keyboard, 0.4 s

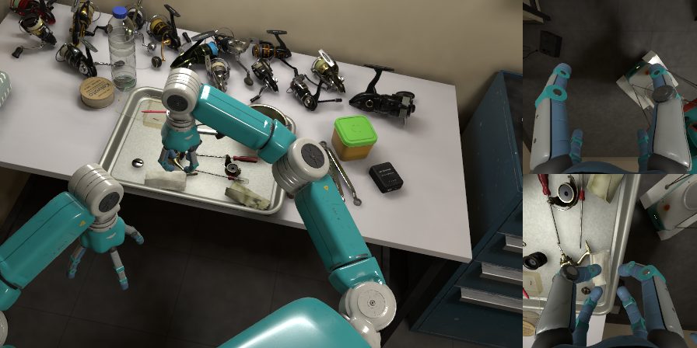R -52 984 834, 1 100 0, -72 1 -69, 35, tips 0 -25 123, 24 0 123, 0 24 123, -24 0 123. L -174 997 587, 0 100 0, 81 0 59, 126, tips 0 73 123, 73 0 123, 0 -73 123, -73 0 123. Camera 1097, 10 77 64, 99 -13 0

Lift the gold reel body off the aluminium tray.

R> a34 f34 w23
